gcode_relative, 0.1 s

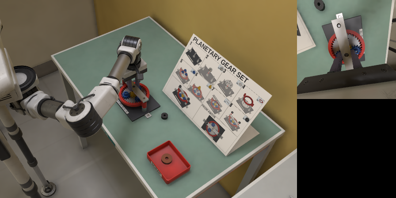R 664 -58 954, 0 0 -100, -99 -15 0, 28. Base. Camera 311 -909 1932, 29 59 -76, 90 -44 0

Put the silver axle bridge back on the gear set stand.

G91 G1 X0.9 Y-0.3 Z-1.2 A0.0 B0.0 C0.0 S0.0
